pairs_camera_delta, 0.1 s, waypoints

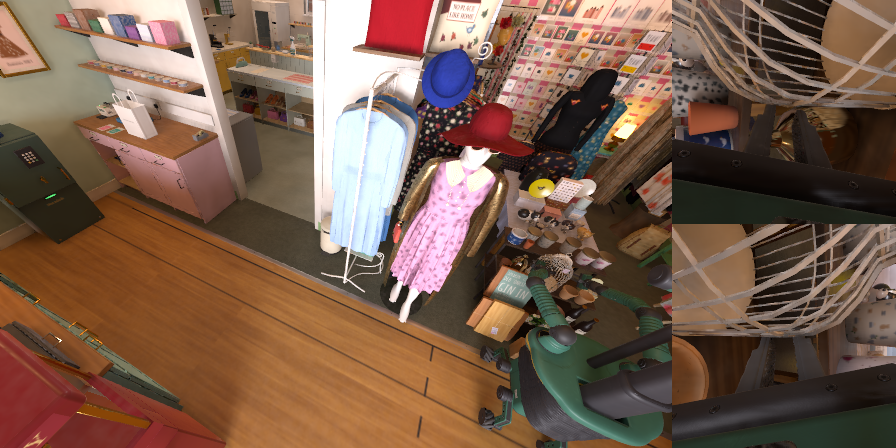R 1835 397 1907, 9 -21 97, 11 -97 -22, 22. L 1592 315 1966, 43 -14 89, -33 90 30, 22. Base. Camera 1675, 5 -71 -70

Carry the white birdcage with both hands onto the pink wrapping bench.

R: position x=+2 y=-1 z=+4 rotation rx=+1.6 ry=+3.4 rz=+2.4 | L: position x=+2 y=+0 z=+6 rotation rx=+1.3 ry=-1.4 rz=-2.8 | base forward=+0 left=+0 turn_left=+0.0
